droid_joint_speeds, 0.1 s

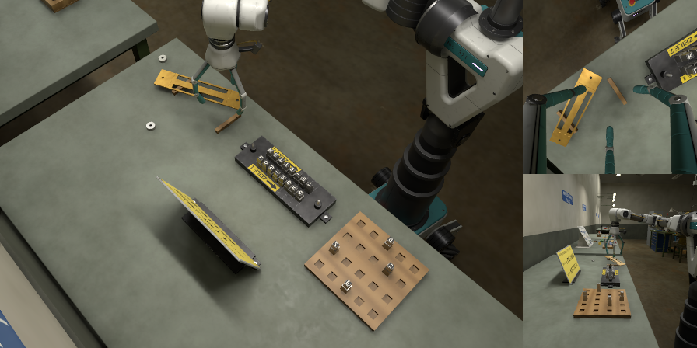R joints 103 74 -90 124 95 -97 14, 484 -369 93, 1 -4 -100, 81 59 -2, 104, tips 0 -59 199, 50 29 200, -50 29 200. Torso joints 313. Base. Camera 878 383 1090, -29 -43 -85, -83 56 0

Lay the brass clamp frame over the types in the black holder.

[-0.07, 0.18, 0.06, -0.39, -0.12, -0.07, -0.61, 0.40, 0.000, 0.000, 0.000, 0.000, 0.000, 0.000, 0.000, 0.000, 0.000, 0.000, 0.000, 0.000, 0.00]
